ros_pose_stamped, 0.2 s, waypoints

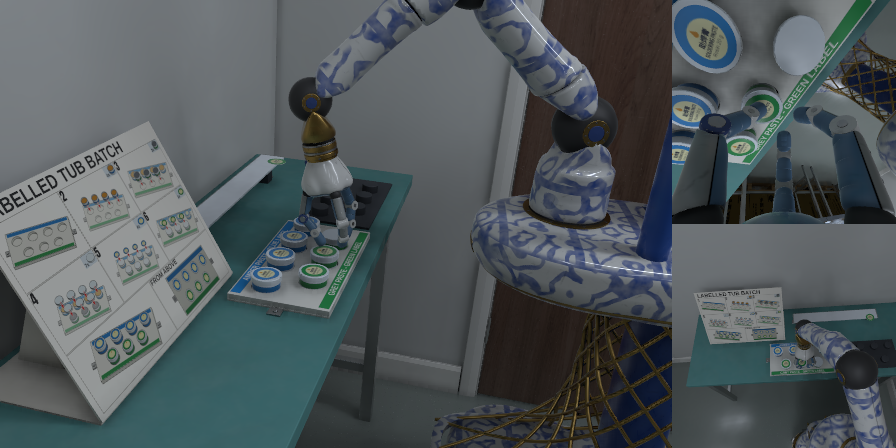R 473 145 69, -24 1 -97, -97 2 24, 33, tips 0 -31 149, 18 10 146, -18 11 147. Base. Camera 308 1246 578, 14 -91 -40, -98 -18 6
pose: {position: {x: 0.4725, y: 0.1445, z: 0.0692}, orientation: {x: 0.694, y: -0.710, z: -0.088, w: 0.085}}
gripper: {position: 0.0330}
thumb: {thumb_x: 0.0000, thumb_y: -0.0313, thumb_z: 0.1493}
index: {index_x: 0.0183, index_y: 0.0103, index_z: 0.1465}
middle: {middle_x: -0.0184, middle_y: 0.0106, middle_z: 0.1468}
base: {forward: 0.0000, left: 0.0000, turn_left: 0.000}

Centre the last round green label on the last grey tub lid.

pose: {position: {x: 0.4875, y: 0.1064, z: 0.0697}, orientation: {x: 0.697, y: -0.714, z: -0.049, w: 0.052}}
gripper: {position: 0.0244}
thumb: {thumb_x: 0.0000, thumb_y: -0.0208, thumb_z: 0.1471}
index: {index_x: 0.0167, index_y: 0.0099, index_z: 0.1464}
middle: {middle_x: -0.0165, middle_y: 0.0092, middle_z: 0.1468}
base: {forward: -0.0001, left: -0.0001, turn_left: 0.000}
